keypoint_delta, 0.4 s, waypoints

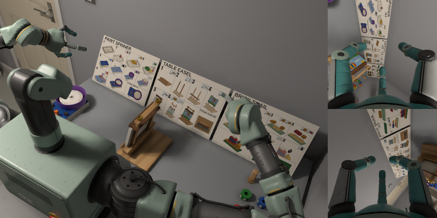R 301 629 665, 25 57 78, -92 40 0, 38, tips 0 -27 147, 23 13 146, -23 13 146. L -333 627 999, 50 58 65, -19 -66 73, 82, tips 0 49 147, 42 -24 147, -42 -24 147. Camera 1129, 5 70 71, 100 -7 0

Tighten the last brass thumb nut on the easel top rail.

done
